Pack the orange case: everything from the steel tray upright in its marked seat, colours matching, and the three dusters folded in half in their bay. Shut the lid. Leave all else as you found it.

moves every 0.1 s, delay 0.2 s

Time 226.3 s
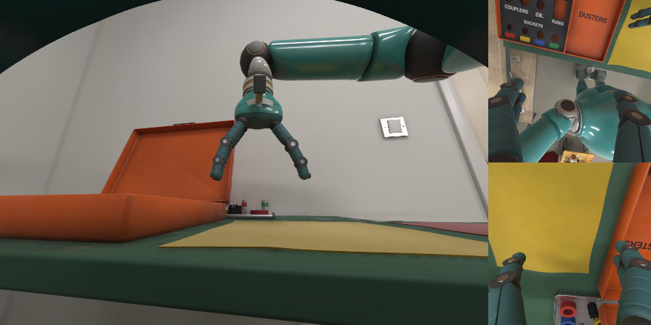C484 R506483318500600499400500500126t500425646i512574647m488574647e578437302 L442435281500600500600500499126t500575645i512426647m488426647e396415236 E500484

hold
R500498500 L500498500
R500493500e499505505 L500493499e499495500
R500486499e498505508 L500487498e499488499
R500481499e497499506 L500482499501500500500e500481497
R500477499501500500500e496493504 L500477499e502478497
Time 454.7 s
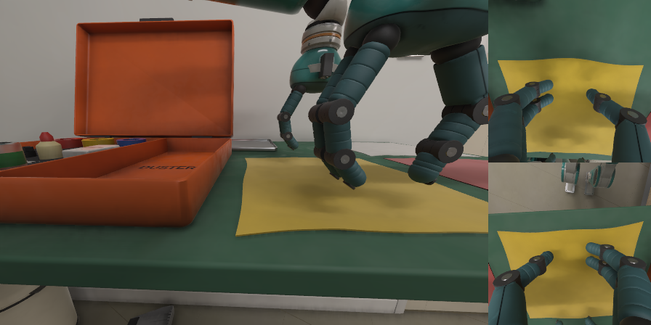C514 R529509284500600500400500503047t500467646i512531646m488532646e602441273 L530508329500600500600500496048t500533645i512468647m488468647e458447311 E512514

R501508500 L500508500
R500506500 L500506500
R500504500 L500504500
L500502500500500501500
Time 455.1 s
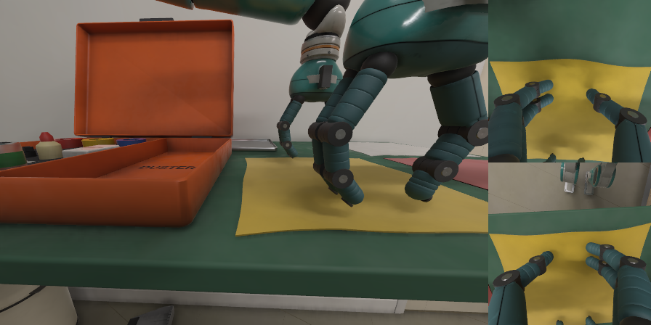C514 R529512284499600500400499503047t500467646i512531646m488532646e603443273 L530512329500600500600500497048t500533645i512468647m488468647e458449312 E512514

hold
hold
hold
R500501500 L500501500
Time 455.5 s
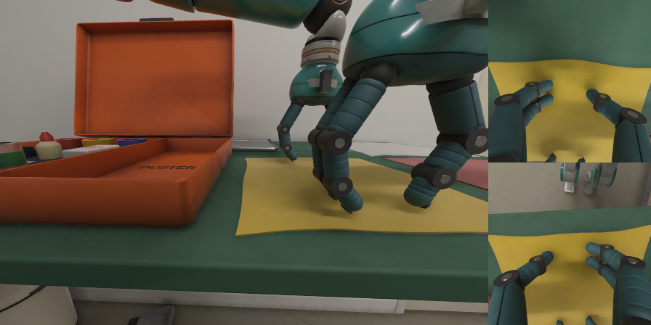C514 R529514284499600500400499503047t500467646i512531646m488532646e603444274 L530513329499600500600501496048t500533645i512468647m488468647e459450312 E512514

R500502500 L500502500
R500502500 L500503500
R499502500 L500503500
R499502500
R500502500 L499502500
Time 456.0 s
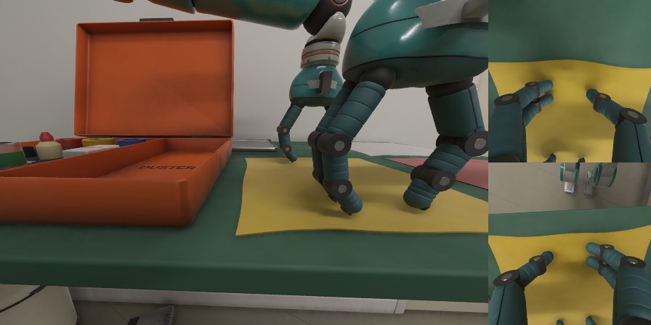C514 R529514284499600500400499503047t500467646i512531646m488532646e603444274 L530514329499600500600501497048t500533645i512468647m488468647e459450312 E512514

R501502500 L500503500
R500502500 L500503500
R500502500
Ri500501501
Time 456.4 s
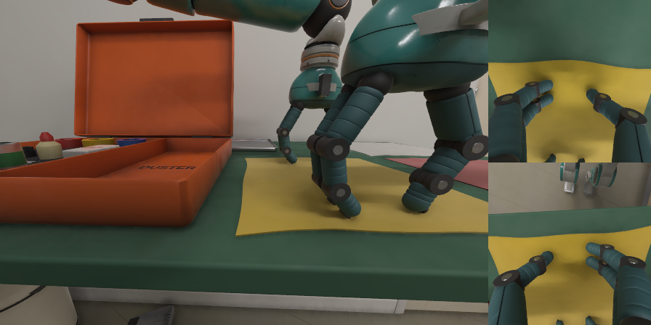C514 R529515284499600500400499503047t500467646i512532646m488532646e603445274 L530515329499600500600501496048t500533645i512468647m488468647e459450312 E512514

hold
Rm500501500
Rt500504500i500497501m500496500 Lt500496501i500505500m500505500
Rt500505500i500496500 Lt500495500
Rt500505500i500495500m500495500 Li500505500m500505500
Rt500505500i500495500m500495500 Lt500494500i500505500m500505500
Rt500505500m500495500 Lt500499500i500506500m500505500
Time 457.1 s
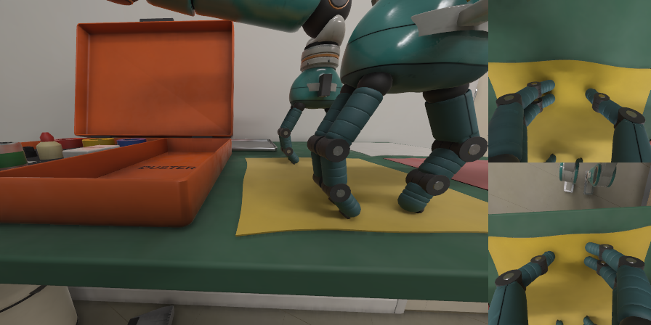C514 R529515284499600500400499503043t500470646i512531647m488529646e603445274 L531515329500600500600500497044t500532646i512471647m488471647e459450312 E512514

Rt500505500i500495500m500496500 Lm500505500
Rt500505500i500499500m500496500 Li500506500m500505500
Rt500506500m500496500 Li500506500m500506500
Rt500506500m500496500 Lt500499500i500506500m500506500
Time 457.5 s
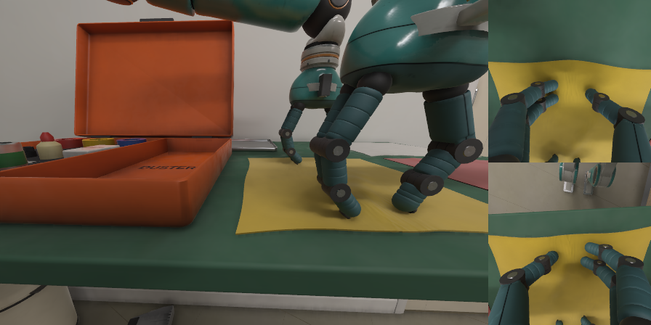C514 R529515284499600500400499503034t500475646i512530647m488523646e603445274 L531515329500600500600500497039t500532646i512476647m488477647e459450312 E512514

Rt500506500i500499500m500496501 Li500507500m500506500
Rt500507499i500499500m500496500 L500502500500500500500i500502499m500506500
R500502500t500507499i500499500m500495500 Lm500506500
Rt500507499m500494500 Lm500506500
